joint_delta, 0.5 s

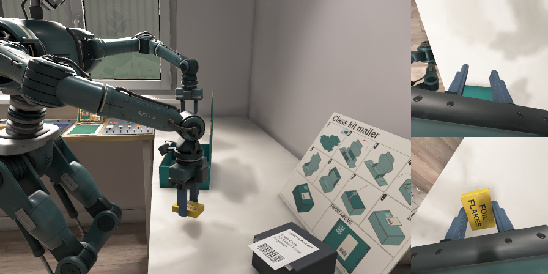R joints 80 43 -103 66 91 -70 47, 551 -334 56, -1 -1 -100, 40 92 -1, 44. L joints 103 47 -117 93 98 -71 -54, 495 266 153, 1 0 -100, 99 -11 1, 40. Torso joints 387. Base. Camera 618 -1004 441, -4 96 -29, 100 5 2

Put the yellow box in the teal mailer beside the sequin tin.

R564525506686482440581499 L502501501500501498500500 T498 B500500500
